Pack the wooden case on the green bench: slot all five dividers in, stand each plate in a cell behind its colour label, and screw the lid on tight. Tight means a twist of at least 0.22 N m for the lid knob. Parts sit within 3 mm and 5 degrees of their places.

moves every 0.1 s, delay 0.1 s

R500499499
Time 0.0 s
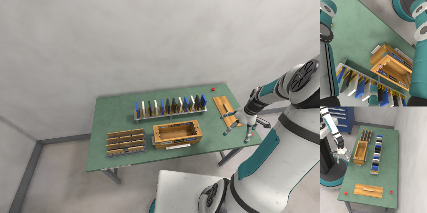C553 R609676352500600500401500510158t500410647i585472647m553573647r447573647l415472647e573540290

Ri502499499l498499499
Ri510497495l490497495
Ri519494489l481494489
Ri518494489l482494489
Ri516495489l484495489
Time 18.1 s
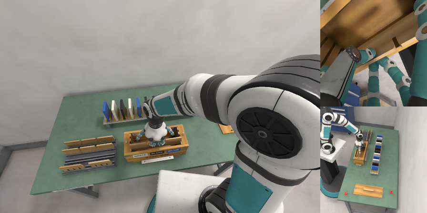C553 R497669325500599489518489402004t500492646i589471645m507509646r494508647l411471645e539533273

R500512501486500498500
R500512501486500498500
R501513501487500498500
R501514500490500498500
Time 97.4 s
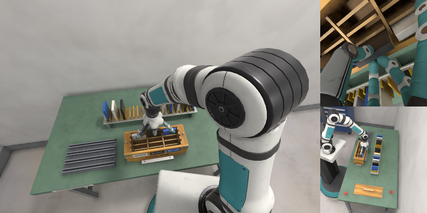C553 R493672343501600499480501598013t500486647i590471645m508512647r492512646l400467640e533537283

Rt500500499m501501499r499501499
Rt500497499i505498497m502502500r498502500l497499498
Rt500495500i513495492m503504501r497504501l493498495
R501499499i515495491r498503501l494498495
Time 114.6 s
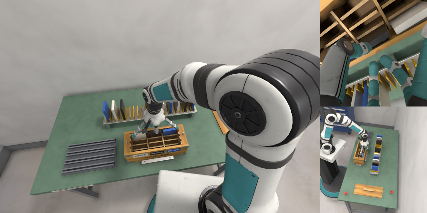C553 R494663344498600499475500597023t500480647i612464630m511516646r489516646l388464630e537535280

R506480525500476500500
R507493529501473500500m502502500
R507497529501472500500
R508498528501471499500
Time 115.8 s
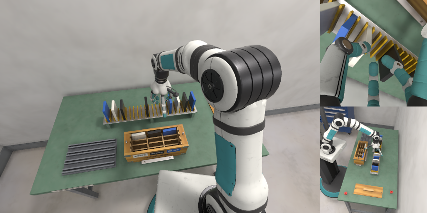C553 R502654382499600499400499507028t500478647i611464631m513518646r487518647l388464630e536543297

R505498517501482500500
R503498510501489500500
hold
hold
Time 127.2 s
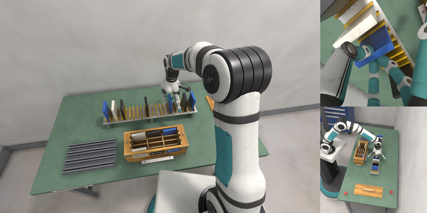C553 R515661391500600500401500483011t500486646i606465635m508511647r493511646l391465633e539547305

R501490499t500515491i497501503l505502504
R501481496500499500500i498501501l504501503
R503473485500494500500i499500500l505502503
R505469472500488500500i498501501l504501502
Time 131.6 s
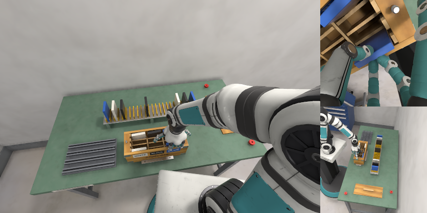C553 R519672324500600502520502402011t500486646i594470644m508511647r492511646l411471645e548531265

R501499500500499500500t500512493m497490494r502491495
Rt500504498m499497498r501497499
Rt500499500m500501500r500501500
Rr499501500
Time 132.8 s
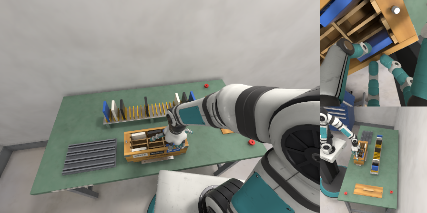C553 R519671325501600502521502402023t500481647i606465635m511516647r489515646l393465634e548531265

hold
hold
R500490501500502500500l499500499
R497480505500505500500t500499500m501502500r499502500
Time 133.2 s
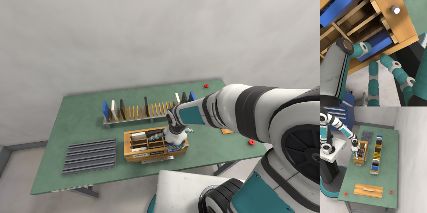C553 R519671325501600502521502402023t500480647i612464629m511516647r489516646l388463630e548531265

R490477517500513501500t500498500
R482479529500522501500
R478484536500527500500m501501500r499501500
R477488538500529500500
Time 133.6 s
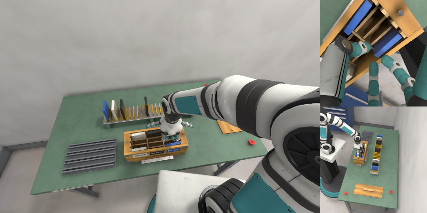C553 R512662334500600502496502400027t500478647i613464629m512517647r488517646l388464629e548531264

R477490539500529501500
R478490538500529501500
R478489537500529501500
R477489537500529501500
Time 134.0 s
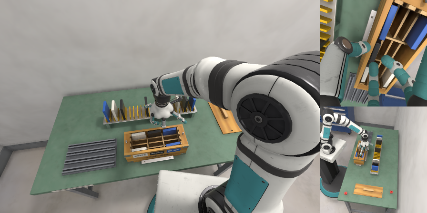C553 R502658351501600501453501412028t500478647i613464629m513518647r487518646l388464629e541534276

R477490537500529501500
R477490537500529500500
R477490538500529500500
R477490538500529501500
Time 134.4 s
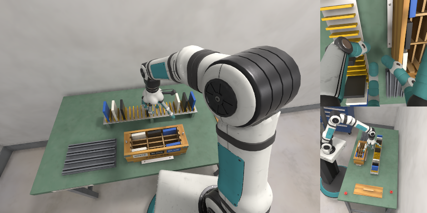C553 R491653367501600500420501440028t500478647i613464629m513518647r487518646l388464629e535539288

R478490537500529501500
R479493534501527500500
R485503523501519500500
R493512512500510501500
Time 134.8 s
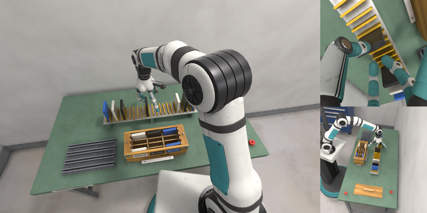C553 R482650381501600500403500474028t500478647i613464629m513518647r487518646l388464629e528547300

R498509504501504501500
hold
hold
hold
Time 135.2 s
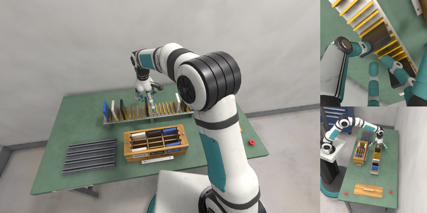C553 R480654385500600500401500483028t500478647i613464629m513518647r487518646l388464629e526550303

hold
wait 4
R501505498
R501512498
R501515498
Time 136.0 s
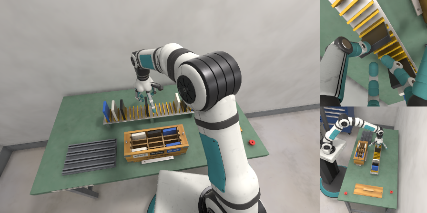C553 R480655385500600500401500483028t500478647i613464629m513518647r487518646l388464629e526550303

R501514499t500502500m499498500r501499500
R501509499t500505500m497496500r503497500
R501503499t500505500m497496500
Rt500505500m497495500r503496500
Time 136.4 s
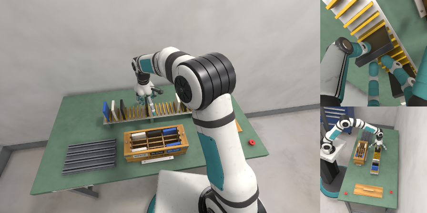C553 R480661385500600500401500483025t500480647i613464629m512517647r488517646l388464629e525552305

Rt500505500m497495500r502496500
Rt500505500m496495500r502496500
Rt500502500m499499499r503496500
Rm498497498r501499499
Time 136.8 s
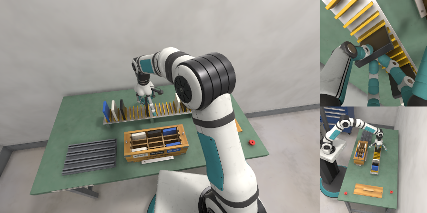C553 R480661385500600500401500483015t500485647i613464629m509512648r491513647l388464629e525552305

Rt500508495i498500502m496493495r503495496l502501502
Rt500514492i494501505m493489493r505492494l504501504
Rt500517490m492487492r507489493l506502505
R501497499i494502505l506502505
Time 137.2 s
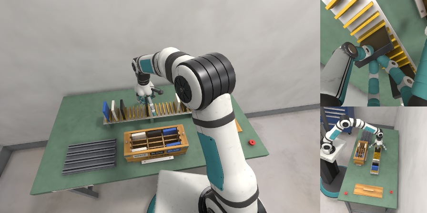C553 R480661385500600500401500483012t500487647i610464632m508512647r492512646l390464631e525552305

R501490499t500515491i494502505l506502505
R501481497500499500500i494502505l506502505
R503473486500494500500i494502504l506502504
R505470473500489500500i494502504l506502504
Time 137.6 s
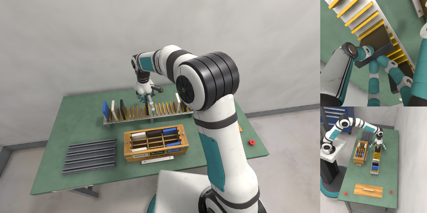C553 R480656383500600500402500482011t500487647i603466638m507511647r492512646l397466637e526550303

R507472461500484500500i494502504m494487492l506502504
R508477456500479500500i493502504l507502504
R509484456499476500500
R510489459499474500500r505489494l505502503
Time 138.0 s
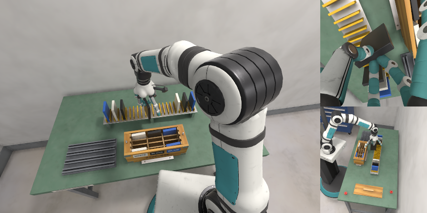C553 R483646367500600501410500456011t500487647i595469642m508511647r493512646l405469642e531540290

R510494463500473500500i496502502l505502502
R511496465500473500500
R511497466499473500500
R511497466500473500500i498501501r505489493l501500501
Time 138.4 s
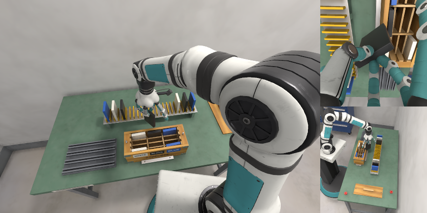C553 R488644351500600500435500424011t500487647i591471644m508511647r492511646l410471645e538534277

R511498466500473500500
R511498466500473500500
R510497466500473500500
R511497466500473499500
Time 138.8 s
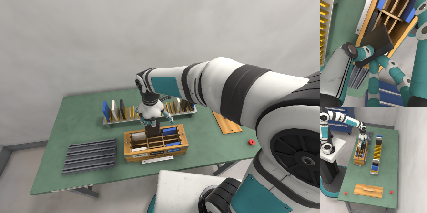C553 R492643337499600501472501404011t500487647i590471645m508511647r492511646l411471645e545531266

R511498467500473499500
R510499469500474500500i499500500m495487493
R508503477499481500500
R505507486499489500500
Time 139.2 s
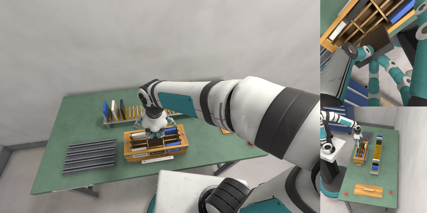C553 R497643324500600501511501401011t500487647i589471645m508511647r492511646l411471645e552530255

R502505494
hold
hold
hold
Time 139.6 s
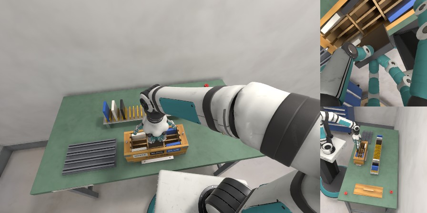C553 R497645321500600501517501401011t500487647i589471645m508511647r493511646l411471645e554530254

hold
R501499500r504489493
hold
R501500500
Rm496486493
hold
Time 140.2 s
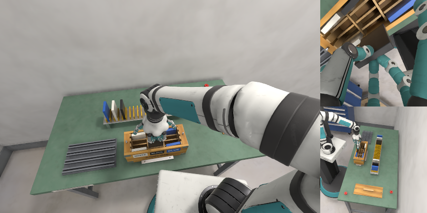C553 R497645321500600500517500401011t500487647i589471645m508511647r492511646l411471645e553530254

hold
R501501500500500499500
R501504500500501497500m496486492r503489494
R501511500
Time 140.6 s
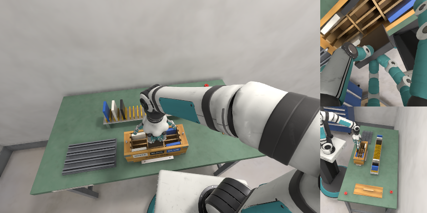C553 R497646321500600500517500401011t500486647i589471645m508511647r492511645l411471645e553530254

R501520499
R501532499
R501540499500499500500
R500540499500497500500
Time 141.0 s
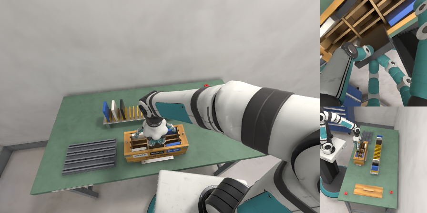C553 R497655321503600500516500401011t500486647i589471645m508510647r492511646l411471645e548530260

R500534499501495501500
R501522499
R501511499
R501504499500500500500
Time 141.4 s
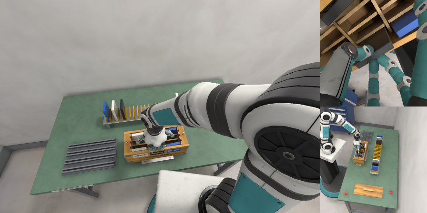C553 R497670321502600501521500402011t500486647i589471645m508510647r492511646l411471645e541532269

hold
hold
hold
R501499500t500508495m498493496r501494497
Rt500501500m500499500r500499500
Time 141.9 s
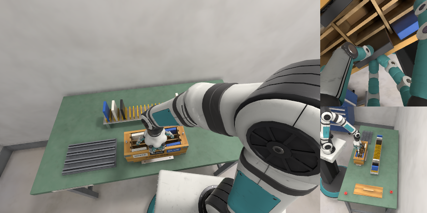C553 R497672321503600501521500402011t500486647i589471645m508510647r492511646l411471645e540532270

Rt500499500m500501500r500501500
Rm501501500r499501500
Rt500500499
Rt500498500i506498497m503503500r498502500l494498497
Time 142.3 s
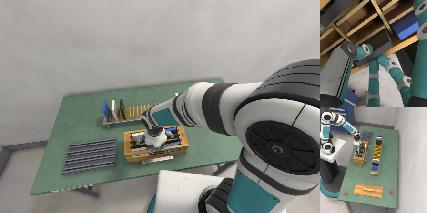C553 R497672321503600501521500402014t500485647i589471645m508512647r492512646l411471645e540532270

Rt500495500i513496493m503505500r496505501l487496492
Ri513496492r497504501l487496492
Ri513496492l487496491
Ri511496492m501501500l488496491
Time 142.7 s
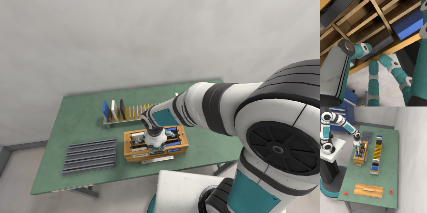C553 R497671321503600501521500402022t500481647i599468640m511515647r489515646l401468640e540532270

Ri509497493l490497492
Ri506498494
Ri504499496
Rl498499498
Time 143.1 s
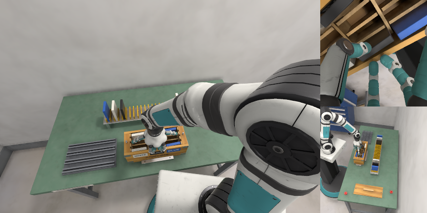C553 R497671321503600501521500402024t500480647i610464632m512516647r488516647l389464631e540532270

hold
R502499499t500497500m502503500r498503500
R503498498500501501500t500493500m504505500r496505500
R504498497500503502500t500491500m506508500r494508500
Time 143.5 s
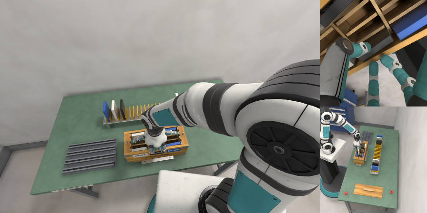C553 R497671321502600500521500402027t500478647i612464629m512517647r488517646l388463629e540532270

R505498497500503502500
R505499498500502501500m503504500
R503499499
R501502500
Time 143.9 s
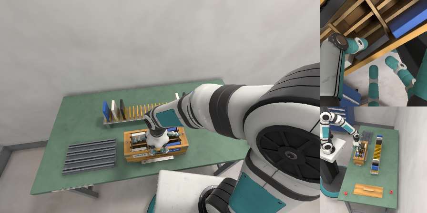C553 R499671320500600500517500401043t500471647i612464629m517524647r483524647l387463629e542532268

R501508500
R501514499
R501517499
R501514499t500504500m498497500r502497500
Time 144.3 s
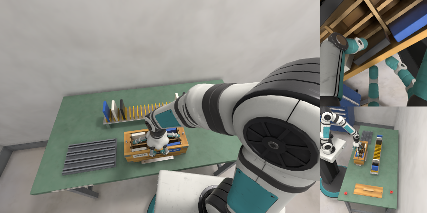C553 R499676320500600500517500401044t500471647i612464629m518524647r482524647l387463629e540533271

R501507498t500506500m497496500r503496500
R501502498500500501500m497496500r503496500
R501500498t500506500m497495500r503496500
R501499498t500506500m497495500r503496500
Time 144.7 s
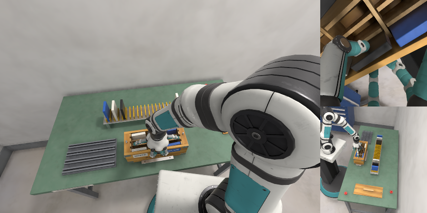C553 R499679320500600500517500401035t500476647i612464629m515521647r485521647l387463629e537534274

Rt500506500m499499500r503495500
Rt500502498m498497498r501498498
Rt500506496i499500502m496494496r503495497l503501503
Rt500511493i497501503m493490494r506491494l506502505
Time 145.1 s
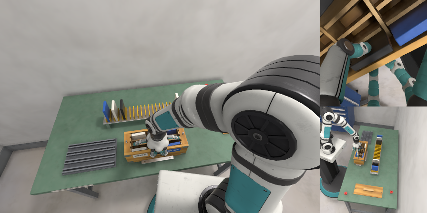C553 R499679319500600500517500401029t500479647i612464629m514519647r486519647l387463629e537533273

Rt500514492i494502505m492489493r507490493l506502505
Ri494502505r507490494l506502505
Ri494502505m495489495l506502505
Rt500513493i494502505r504490496l506502505
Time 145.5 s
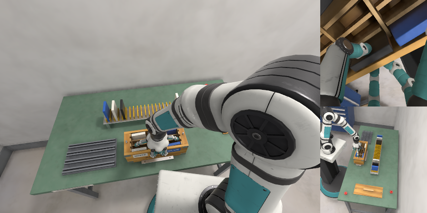C553 R499679319500600500517500401025t500481646i607465634m511518645r489518645l393465634e537533273

Ri494502504m496489495l506502504
Ri494502504l506502504
Ri493502504m497489495r503490495l506502504
Ri493502504l507502504
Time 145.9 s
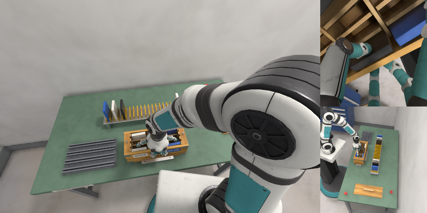C553 R499679319500600500517500401025t500481646i600468639m511518646r489518645l401468640e537533273

R501498500i493502504
R501494500i493502503m497488495r503489495
R501491500i494502503r502489495l503501502
R501488500l503501502
